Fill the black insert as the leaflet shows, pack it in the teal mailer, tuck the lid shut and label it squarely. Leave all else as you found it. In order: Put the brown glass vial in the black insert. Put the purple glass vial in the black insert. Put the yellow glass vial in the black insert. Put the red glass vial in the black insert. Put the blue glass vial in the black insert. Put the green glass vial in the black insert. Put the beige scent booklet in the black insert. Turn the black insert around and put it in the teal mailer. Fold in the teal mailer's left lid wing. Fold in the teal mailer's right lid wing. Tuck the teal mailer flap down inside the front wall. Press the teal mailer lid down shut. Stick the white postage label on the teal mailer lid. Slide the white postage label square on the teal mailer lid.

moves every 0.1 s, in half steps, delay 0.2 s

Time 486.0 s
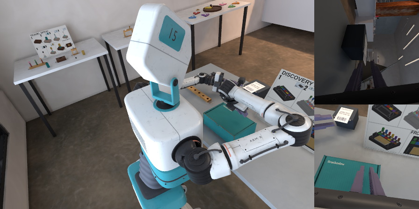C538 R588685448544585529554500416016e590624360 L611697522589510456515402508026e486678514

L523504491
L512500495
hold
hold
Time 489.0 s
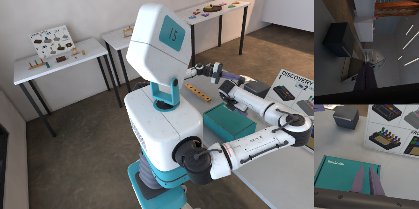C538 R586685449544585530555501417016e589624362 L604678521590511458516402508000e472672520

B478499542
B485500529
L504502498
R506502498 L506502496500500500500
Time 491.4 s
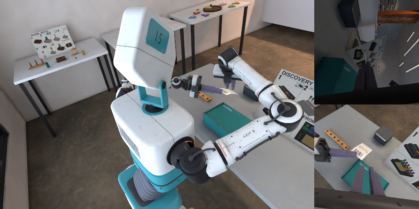C538 R573652464520586547592500461016e584615364 L568676484593515466520403513000e431662517

R505522484500488500500 L493498453498502502500
R503524482500488500500 L491496453498504502500
R505532478500486502500 L489498445
R506552470498484502500 L486500427500504504500
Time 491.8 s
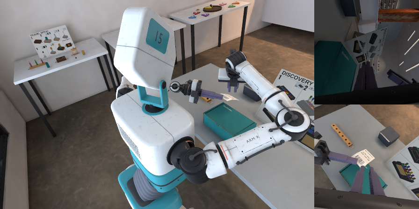C538 R574656460515586549596500472016e586619359 L566675472593514465520403513000e434651520

R508566464498484500500 L485502417
R506558468500488500500 L485514419498502504500
R503542478500492500500 L486526433498502504500
R501522488 L492530461
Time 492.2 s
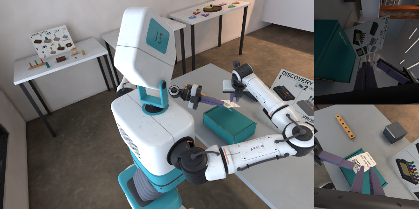C538 R575668453509586550599500483016e589628350 L563676455592516463522404514000e444639521

R500508496 L497526486
L498514496
hold
hold
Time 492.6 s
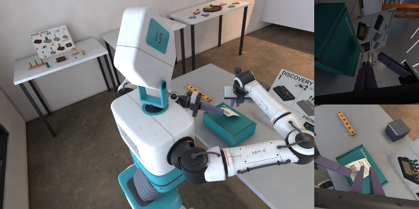C538 R576671452508586550599500484016e589629348 L562681450591517463523404514000e448641521

hold
hold
L502500504
hold
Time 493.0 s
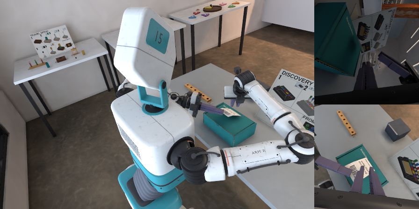C538 R576671452508587549599500484016e589629348 L562681450591517462523404514000e448641521

L502500502
hold
hold
R500502502
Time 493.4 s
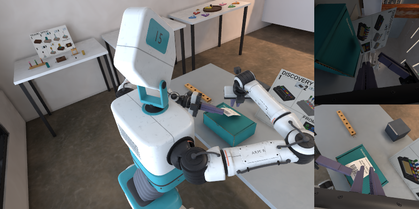C538 R576671452508587549599500484016e589629348 L562681451591517463523404514000e448641521

R504510506e500500504 L498502498
R505524514e499502510 L496508498
R509538523 L496514498500498500500
R512548529 L496520500
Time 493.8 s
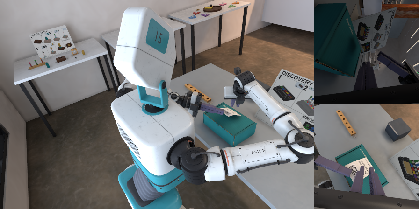C538 R576673453508587549599500484016e589629348 L562681450591517462523404514000e448641521

R512550533 L494526498e504508500
R512552531 L492528498e504512498
R510550527 L492528496e500520498
R509548523 L492526496
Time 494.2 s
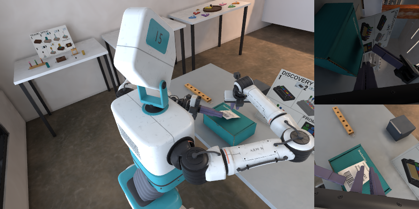C538 R579685460508587549599500484016e589635354 L561687450592517463523404514000e448645521

R505540514 L494520496
R502530506 L496512498
R500522500 L498506500
R500516500
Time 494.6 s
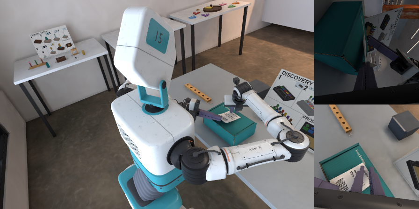C538 R580694464508587549599500484016e589639357 L559691449592517463523404514000e448648520

R500508500 L500500500
hold
hold
hold
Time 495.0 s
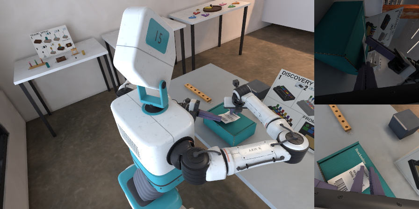C538 R580695464508586550599500484016e589640356 L559691449592517463523404514000e448648520

hold
hold
hold
L498500498500500500516
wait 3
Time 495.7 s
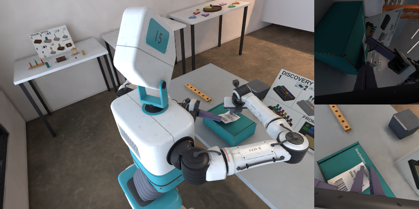C538 R580695464508586550599500484016e589640356 L559692449592517464523404514000e448648520

hold
hold
L500500502
L498496500
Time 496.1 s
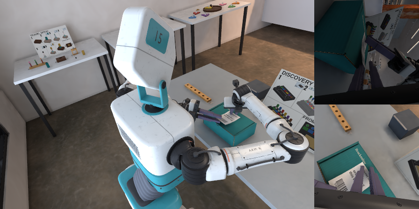C538 R580695464508586550599499484016e589640357 L559691449592517463523404514016e448648520

L488494491500500502500
L473494482498500504500
L467500478493500510500
L469514474487500521500
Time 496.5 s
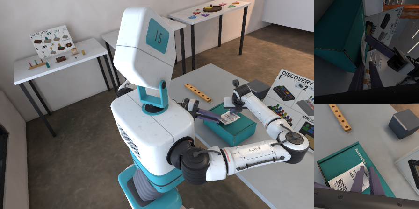C538 R580695464508586550599500484016e589640357 L557691447591518463524404515016e448648521

L474530472484502529500
L477540475484502527500e520482501
L487548485487500521500e516504499
L500552498e510526497
